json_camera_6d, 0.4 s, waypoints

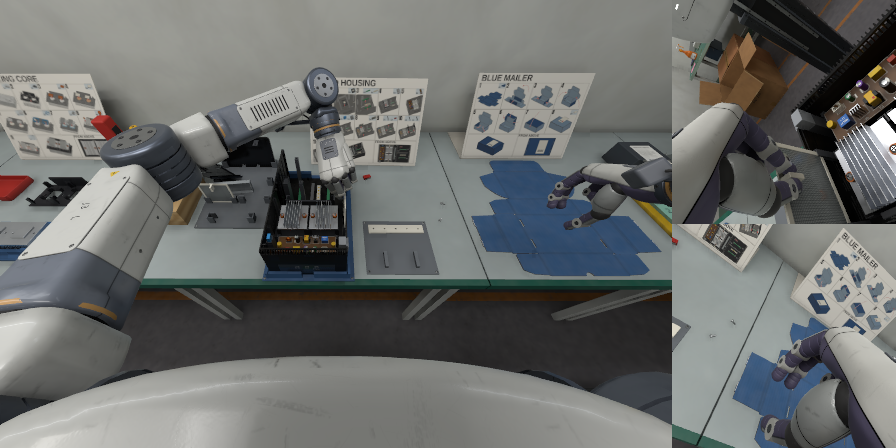R 430 -21 429, 1 58 82, 9 -81 57, 33, tips 15 23 124, 24 71 126, 7 71 125, -10 40 66, -21 39 59. L 9 -75 563, 30 56 77, -5 -80 60, 0, tips 15 -35 125, 17 -52 126, 6 -45 66, -10 -42 58, -22 -40 53. Base. Head 0 54. Camera 614, 0 -58 -81
{"right": {"position": [0.430, -0.021, 0.429], "rotation": [-0.996, -0.068, 0.056, 0.088, -0.814, 0.574], "gripper": 0.033, "thumb": [0.015, 0.023, 0.124], "index": [0.024, 0.071, 0.126], "middle": [0.007, 0.071, 0.125], "ring": [-0.010, 0.040, 0.066], "little": [-0.021, 0.039, 0.059]}, "left": {"position": [0.009, -0.075, 0.563], "rotation": [-0.954, 0.214, 0.209, -0.047, -0.798, 0.601], "gripper": 0.000, "thumb": [0.015, -0.035, 0.125], "index": [0.017, -0.052, 0.126], "middle": [0.006, -0.045, 0.066], "ring": [-0.010, -0.042, 0.058], "little": [-0.022, -0.040, 0.053]}, "base": [0.000, 0.000, 0.000], "head": [0.001, 0.949]}

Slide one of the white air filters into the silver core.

{"right": {"position": [0.430, -0.021, 0.429], "rotation": [-0.996, -0.068, 0.056, 0.088, -0.814, 0.574], "gripper": 0.033, "thumb": [0.015, 0.023, 0.124], "index": [0.024, 0.071, 0.126], "middle": [0.007, 0.071, 0.125], "ring": [-0.010, 0.040, 0.066], "little": [-0.021, 0.039, 0.059]}, "left": {"position": [0.011, -0.059, 0.584], "rotation": [-0.959, 0.206, 0.194, -0.048, -0.793, 0.607], "gripper": 0.000, "thumb": [0.016, -0.043, 0.123], "index": [0.017, -0.050, 0.125], "middle": [0.006, -0.045, 0.066], "ring": [-0.010, -0.041, 0.059], "little": [-0.021, -0.040, 0.054]}, "base": [0.000, 0.000, 0.000], "head": [0.001, 0.948]}
